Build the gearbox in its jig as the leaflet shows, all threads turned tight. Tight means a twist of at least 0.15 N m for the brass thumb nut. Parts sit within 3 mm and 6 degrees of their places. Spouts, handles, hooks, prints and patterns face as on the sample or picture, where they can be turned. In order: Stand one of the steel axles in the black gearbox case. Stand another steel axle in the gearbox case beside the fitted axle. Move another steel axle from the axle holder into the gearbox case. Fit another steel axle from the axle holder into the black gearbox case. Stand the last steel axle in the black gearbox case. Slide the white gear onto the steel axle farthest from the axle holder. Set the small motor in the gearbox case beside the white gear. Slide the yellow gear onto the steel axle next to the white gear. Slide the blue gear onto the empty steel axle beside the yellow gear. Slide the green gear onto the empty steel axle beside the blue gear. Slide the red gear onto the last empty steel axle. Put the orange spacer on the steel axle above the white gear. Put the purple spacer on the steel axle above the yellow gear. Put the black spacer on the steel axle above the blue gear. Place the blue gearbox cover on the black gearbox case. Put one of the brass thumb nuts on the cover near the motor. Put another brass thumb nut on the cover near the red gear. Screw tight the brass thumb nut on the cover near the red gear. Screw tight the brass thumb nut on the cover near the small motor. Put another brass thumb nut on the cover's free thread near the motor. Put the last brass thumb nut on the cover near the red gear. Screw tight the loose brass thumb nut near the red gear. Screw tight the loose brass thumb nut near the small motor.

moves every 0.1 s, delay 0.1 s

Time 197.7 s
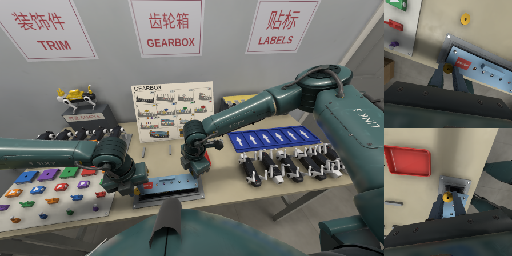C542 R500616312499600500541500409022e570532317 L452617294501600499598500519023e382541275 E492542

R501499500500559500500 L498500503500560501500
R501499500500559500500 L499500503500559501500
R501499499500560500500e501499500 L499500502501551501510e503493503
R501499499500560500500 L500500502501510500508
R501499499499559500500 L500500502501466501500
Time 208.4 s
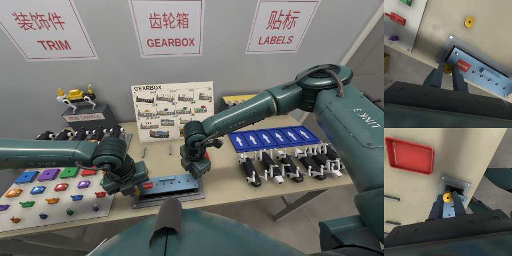C542 R501617312499600501541501409022e570532317 L452617294501600499598500519022e382540276 E492542

R501500500500560500500 L498500502500560501500
R501500500500559500500e502500500 L499500502500560501500
R501500500500559500500 L499500502501551501510
R501500500500560500500 L499500502501510501509
R501500499499557500500e502501500 L499500501501469501500e501501500
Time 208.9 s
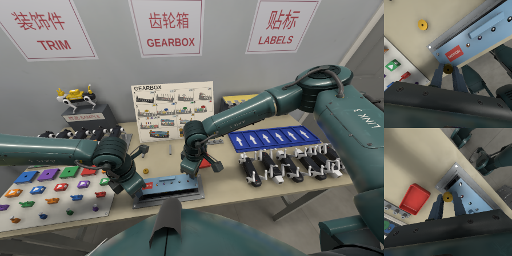C542 R501617312499600501445500416022e570533317 L452617294500600499572499431022e383538276 E492542

R500500499499543501500 L500500500500461500500
R500500499500528501500 L500500500500472500500
R500500499500521500500 L500500500500479500500
R500500499499520500500 L500500500500480500500
R500500500499520500500 L500500500500480500500
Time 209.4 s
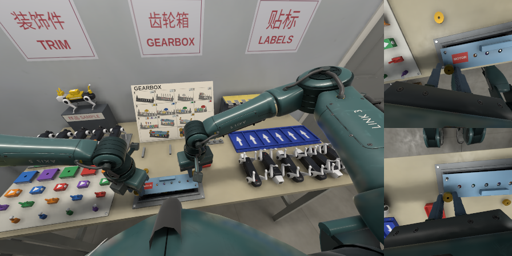C542 R501617312499600501403500475022e571533317 L451617295500600499597500474031e383539276 E492542

R500500499499522500500 L500500500500478500500
R500500499500536500500e500499500 L500500500501465500500e499501500
R500500499500551501500 L500500500501450500500
R499500500500558501500 L500500499500442500500
R499500500499550500510e500501500 L500500499500441500500
